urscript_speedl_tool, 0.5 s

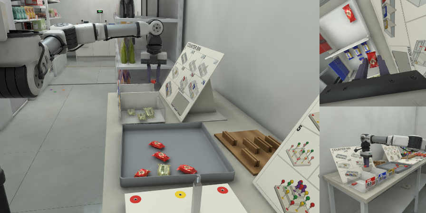R -22 278 1101, -1 100 -1, 100 1 -1, 27. Base. Camera 1247, 1 35 94, 100 -2 0

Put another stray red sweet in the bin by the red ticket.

speedl(in_tool([0.149, -0.067, 0.055, 0.01, -0.01, -0.34]), a=5)
rq_move(201)
set_base([0.000, 0.000, 0.000])
